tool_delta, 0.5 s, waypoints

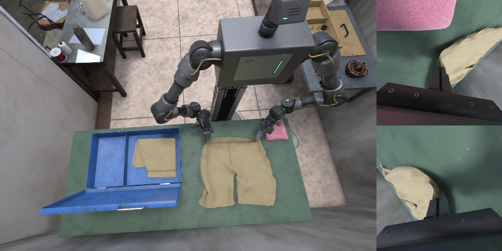R 103 1281 340, 18 81 -55, -5 57 82, 3. L 443 1268 366, -41 74 -54, 5 -57 -82, 2. Base. Camera 1333, -3 94 34, 100 3 0

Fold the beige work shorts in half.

R500500500500500500497 L500501501500500500498
